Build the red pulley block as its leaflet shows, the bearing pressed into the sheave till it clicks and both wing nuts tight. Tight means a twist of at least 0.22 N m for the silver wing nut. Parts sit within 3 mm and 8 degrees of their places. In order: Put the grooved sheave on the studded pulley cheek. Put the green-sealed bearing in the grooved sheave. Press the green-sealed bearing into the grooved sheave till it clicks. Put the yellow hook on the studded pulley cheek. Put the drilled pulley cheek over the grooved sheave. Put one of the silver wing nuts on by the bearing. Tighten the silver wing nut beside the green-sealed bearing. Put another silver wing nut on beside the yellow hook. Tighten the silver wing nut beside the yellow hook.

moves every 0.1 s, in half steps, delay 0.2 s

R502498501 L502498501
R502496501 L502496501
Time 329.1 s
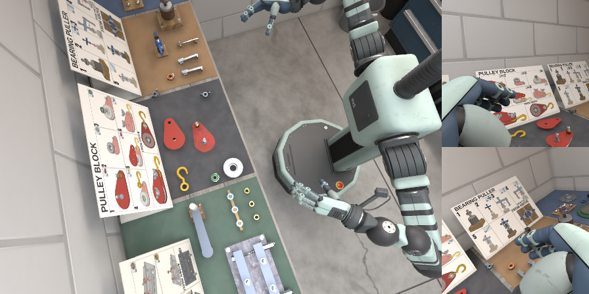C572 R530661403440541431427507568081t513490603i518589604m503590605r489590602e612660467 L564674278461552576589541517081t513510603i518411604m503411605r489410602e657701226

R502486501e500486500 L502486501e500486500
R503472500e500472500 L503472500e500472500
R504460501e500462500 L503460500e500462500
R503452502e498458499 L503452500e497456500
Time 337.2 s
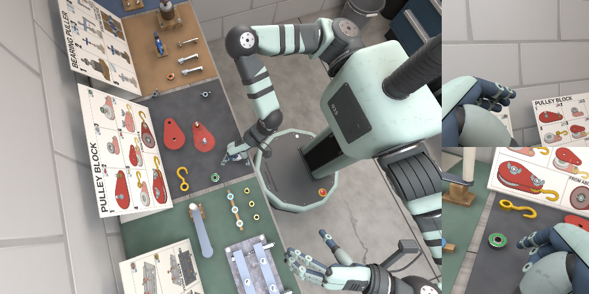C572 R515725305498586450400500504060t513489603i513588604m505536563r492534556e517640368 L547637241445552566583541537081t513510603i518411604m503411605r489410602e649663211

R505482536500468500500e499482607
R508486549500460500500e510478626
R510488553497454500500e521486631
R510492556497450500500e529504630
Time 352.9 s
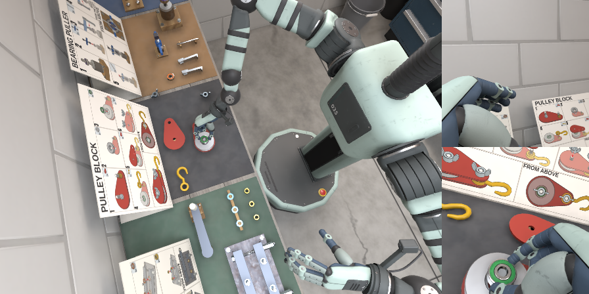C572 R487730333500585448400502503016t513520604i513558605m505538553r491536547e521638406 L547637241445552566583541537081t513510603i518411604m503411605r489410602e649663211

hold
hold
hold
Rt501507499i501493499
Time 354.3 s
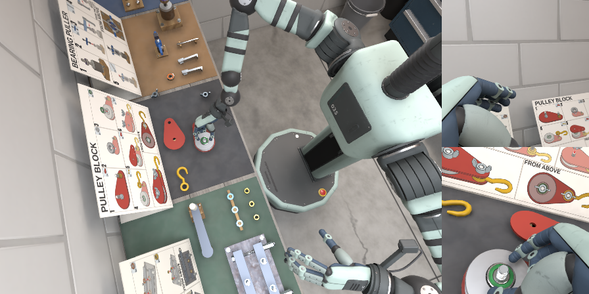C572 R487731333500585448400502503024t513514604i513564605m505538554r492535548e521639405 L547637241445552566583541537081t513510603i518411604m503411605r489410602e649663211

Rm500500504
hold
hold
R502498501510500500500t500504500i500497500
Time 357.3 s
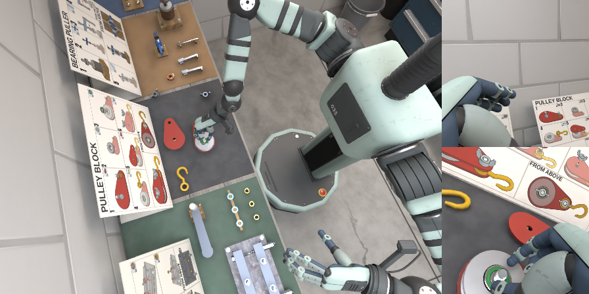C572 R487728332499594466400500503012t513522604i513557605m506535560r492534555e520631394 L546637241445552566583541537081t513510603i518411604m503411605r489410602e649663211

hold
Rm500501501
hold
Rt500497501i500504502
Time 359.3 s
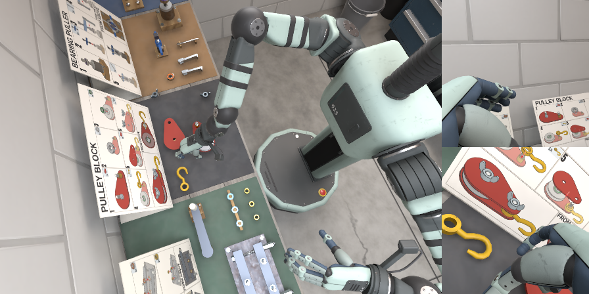C572 R475721308501599487401499488031t517510604i513570593m506536562r492534555e521627369 L547637241445552566583541537081t513510603i518411604m503411605r489410602e649663211

R478538453513490502500t499500489i500495500
R492534487t500505491i500495500
R498518503t500509494
R499504504t501510497
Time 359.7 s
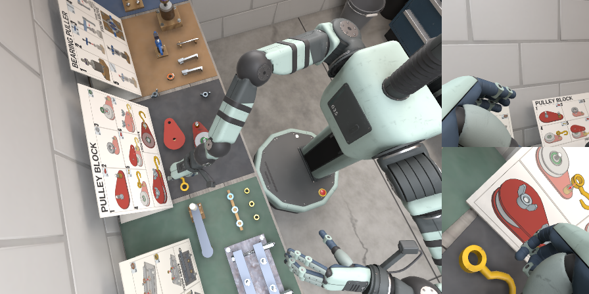C572 R468728294501600500402501479029t513507595i514560591m506536562r492534555e525639347 L547637241445552566583541537081t513510603i518411604m503411605r489410602e649663211

hold
Rt501503500
Rt500502500
Rt500503500
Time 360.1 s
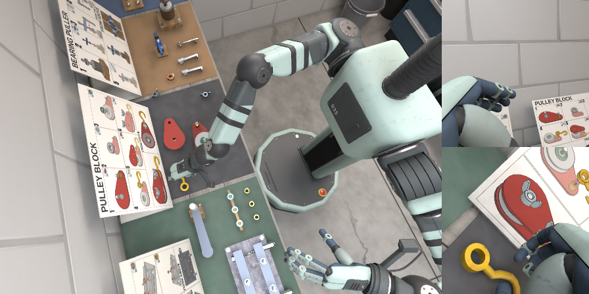C572 R468729294500600500402500479018t514517591i514558591m506536562r492534555e525641347 L547637242445552566583541537081t513510603i518411604m503411605r489410602e649663211

R500504503t500504499i501496499
R498520503t500501500i500500501
R496532502t500501500i500501500
R497534500
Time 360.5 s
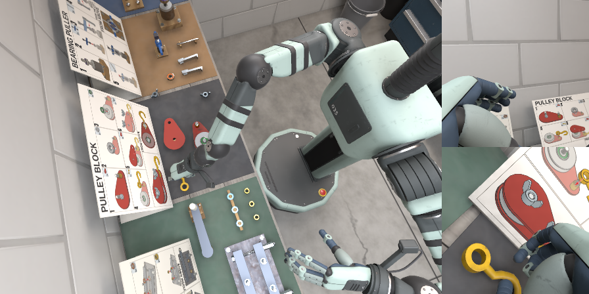C572 R468730294500600500402500479013t514520590i515556591m506536562r492534555e525641347 L547637241445552566583541537081t513510603i518411604m503411605r489410602e649663211

R500532503
R503524502
R502514501
hold
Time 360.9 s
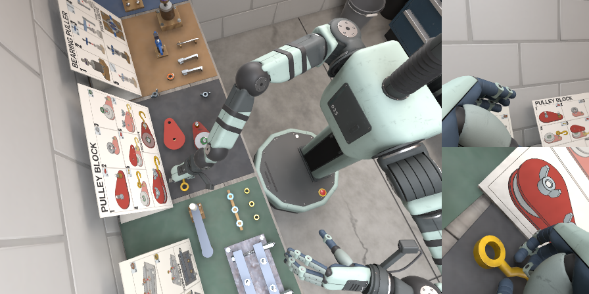C572 R467738294500600500402500479014t514521590i514558591m506536562r492534555e525647345 L547637241445552566583541537081t513510603i518411604m503411605r489410602e649663211

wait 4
Rt501504500i500497501
Rt501505500i500496501
Ri500496501
Ri500495500
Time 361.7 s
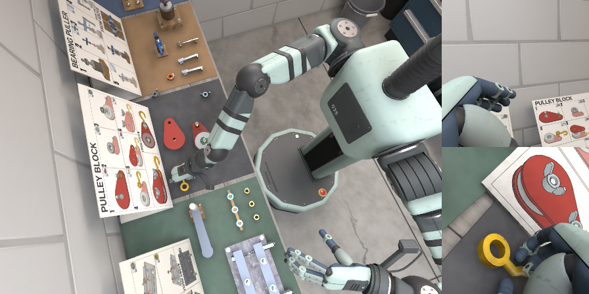C572 R467739293500600500402500479013t514521590i514557591m506536562r492534555e525649345 L547637241445552566583541537081t513510603i518411604m503411605r489410602e649663211

Rt500502500i501495500
Ri501495500
Rt500502500i501495500
Rt500502500i500495500
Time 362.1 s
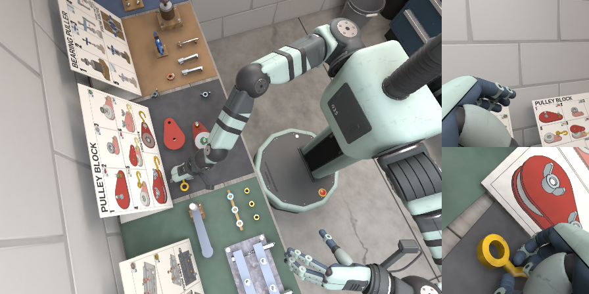C572 R467739293500600500402500479006t515526590i515552591m506536562r492534555e525649345 L547637241445552566583541537081t513510603i518411604m503411605r489410602e649663211

Rt500502500i500498500
Rt500501500i500501500
Rt500501499i500498499
Rt500503498i501495498m500500498r500500498
Rt500505497i501493497m500500497
Rr500500497
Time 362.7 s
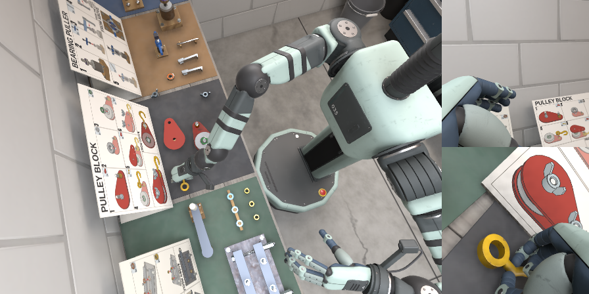C572 R467739293500600500402500479001t515529590i515548591m506536562r492534555e525649345 L547637241445552566583541537081t513510603i518411604m503411605r489410602e649663211

R502486504t501505498i501494498m500500497
R504468505r500500498
R508436506499496502500t501505498m500500497r500500498
R517410508500490500500i501494497r500500498e497430530
R534406521500486500500
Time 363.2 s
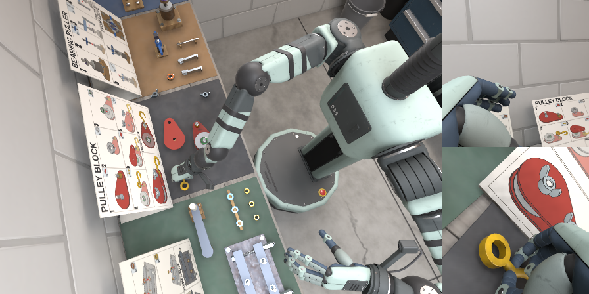C572 R467736294500600500402500479000t515529590i516547592m506536558r492534552e524646345 L547637241445552566583541537081t513510603i518411604m503411605r489410602e649663211

R559418532500486500500m500500498r500500498
R575436540500486500500
R585448544500486500500
R587458548500486500500m500501498r500501499
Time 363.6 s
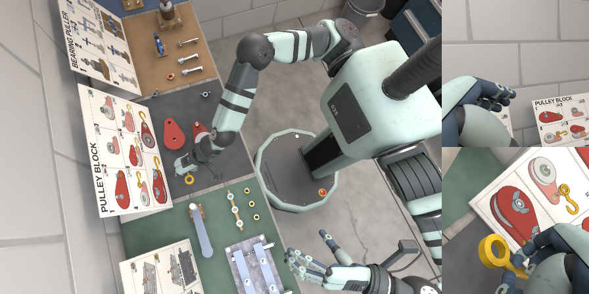C572 R475718298500600500404500471000t515529590i515547592m506537556r492534549e524629355 L547637241445552566583541537081t513510603i518411604m503411605r489410602e649663211

R589460548501486498500
R579466542501488498500
R559474532500492500500
R533484520i501494496r500501499
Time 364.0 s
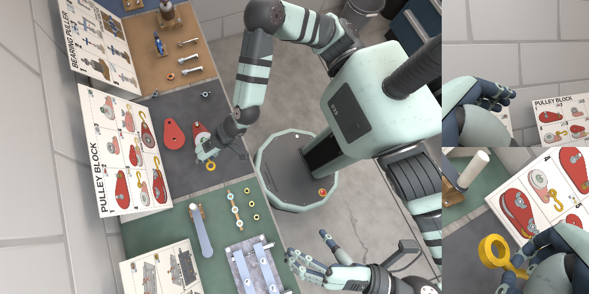C572 R493708307499600500408499460000t515529590i515547592m506537553r492535548e528614367 L547637241445552566583541537081t513510603i518411604m503411605r489410602e649663211

hold
R503500502
hold
hold
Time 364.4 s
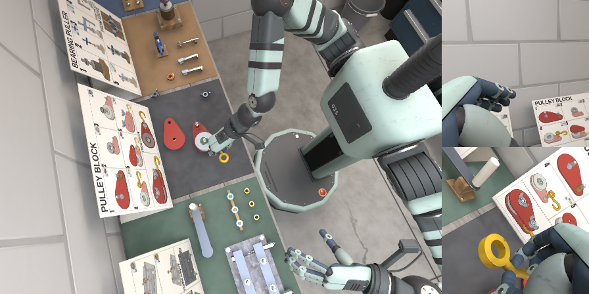C572 R501705311499600500410499457000t515529590i516546592m506538553r492536547e531609371 L547637241445552566583541537081t513510603i518411604m503411605r489410602e649663211

hold
B500498500
R500498503 B502491500
B505478500
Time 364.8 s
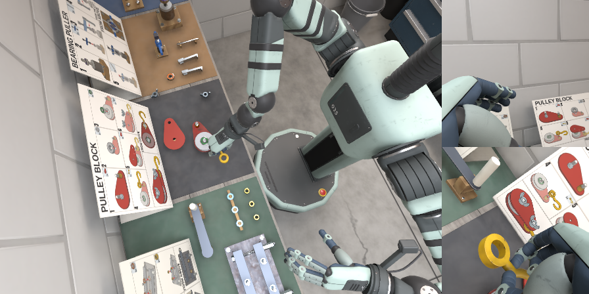C572 R501705311500600500410500457000t515529590i516546592m506538553r492536547e531609371 L547637241445552566583541537081t513510603i518411604m503411605r489410602e649663211

B508464500
B510453501
B512445501
B513442500
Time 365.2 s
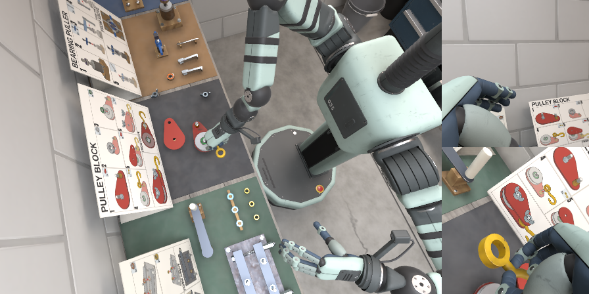C572 R497705318499600500410500457000t515529590i516546592m506538553r492536547e526609380 L543637248445551566583541537081t513510603i518411604m503411605r489410602e644663219

B512442500
B511447500
B510455501
B508465500
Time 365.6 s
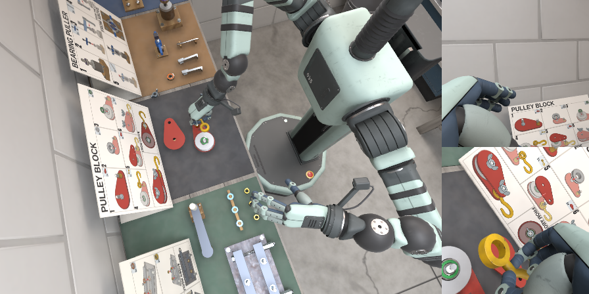C572 R483705341500600500410500457000t515529590i516546592m506538553r492536547e513609401 L529637272445552566583541537081t513510603i518411604m503411605r489410602e632663241

B505478500
hold
hold
R506500495 B500500500
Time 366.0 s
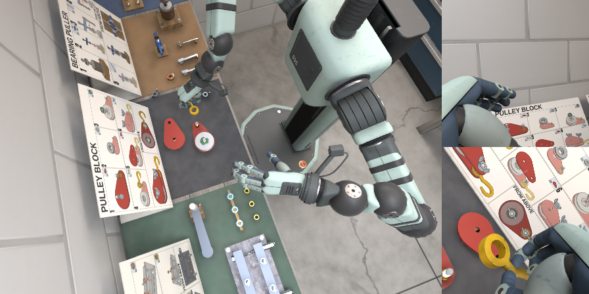C572 R475705355500600499410500457000t515529590i516546592m506538553r492536547e505609415 L520636286445552566583541537081t513510603i518411604m503411605r489410602e624663255

R504516498
R499538504
R499558504
R504570498
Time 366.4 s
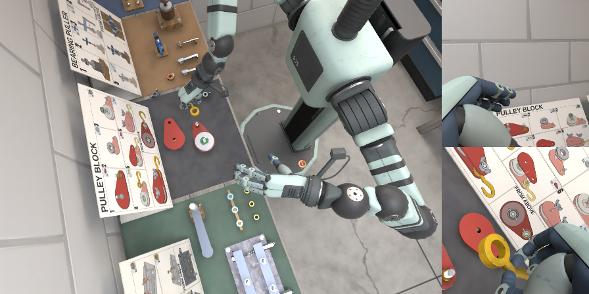C572 R476706354499600500410500457000t515529590i516546592m506538553r492536547e504610414 L522637284445551566583541537081t513510603i518411604m503411605r489410602e623663255

R505572496
R506566499
R503548502500500500500
R502530504
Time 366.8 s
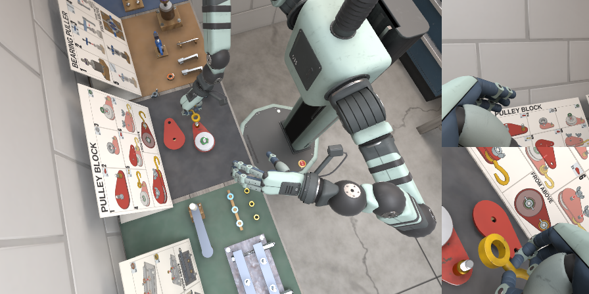C572 R476721354500600500410500457000t515529590i516546592m506538553r492536547e500619408 L521637285445552566583541537081t513510603i518411604m503411605r489410602e623663255

R502514504
hold
hold
hold
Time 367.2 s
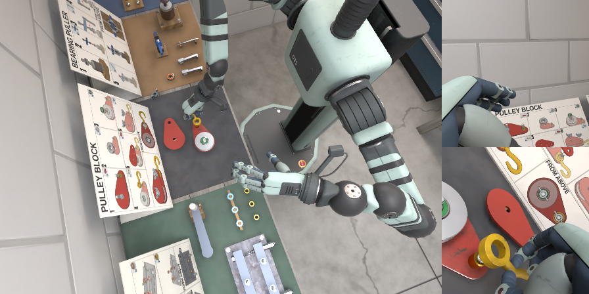C572 R476729354500600500410500457000t515529590i516546592m506538553r492536547e497625405 L521637285445552566583541537081t513510603i518411604m503411605r489410602e623663255

R496500502501498508500
R492502504502494514500t500505499
R496510505502496511500
R499516504
